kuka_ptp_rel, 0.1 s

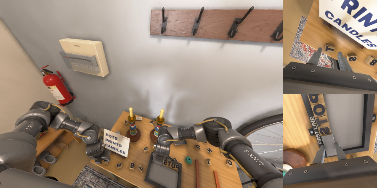R joints 64 5 -115 93 -64 -27 -84, 364 -57 44, 0 0 -100, -99 15 0, 33. L joints 64 46 -122 118 -48 -39 -19, 290 303 54, 0 0 -100, 15 -99 1, 52. Torso joints 932. Base. Camera 133 17 822, 75 15 -65, 19 -98 0

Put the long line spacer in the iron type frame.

R: PTP_REL {A1 -0.24, A2 -0.04, A3 -0.11, A4 -0.40, A5 0.29, A6 -0.07, A7 -0.37}
R: GRIP(23.2)
